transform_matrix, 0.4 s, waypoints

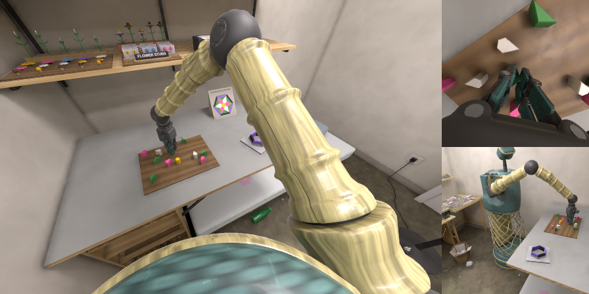R 778 155 55, 1 0 -100, -49 -87 -1, 12. Base. Head -10 44. Camera 131 -15 654, 71 -13 -70, -18 -98 0
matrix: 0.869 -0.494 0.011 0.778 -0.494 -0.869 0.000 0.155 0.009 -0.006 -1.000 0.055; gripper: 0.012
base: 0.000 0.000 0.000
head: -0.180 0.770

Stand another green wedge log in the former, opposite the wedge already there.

matrix: 0.869 -0.494 0.010 0.777 -0.494 -0.869 0.000 0.157 0.009 -0.006 -1.000 0.102; gripper: 0.009
